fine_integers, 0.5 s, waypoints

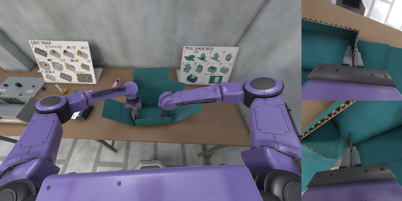R 506 -125 886, 40 -10 -91, 26 96 1, 6. L 445 83 865, -37 -2 -93, -5 100 0, 6. Base. Head -3 56. Camera 119 -3 1537, 56 -3 -83, -5 -100 0
50592,-12495,88604,3659,26896,-596,602,44533,8263,86536,711,-27597,185,634,0,0,0,-488,9811

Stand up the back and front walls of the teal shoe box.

51116,-12595,88471,3630,26995,-722,0,45117,8268,85881,691,-26632,201,0,-1,0,3,-490,9804
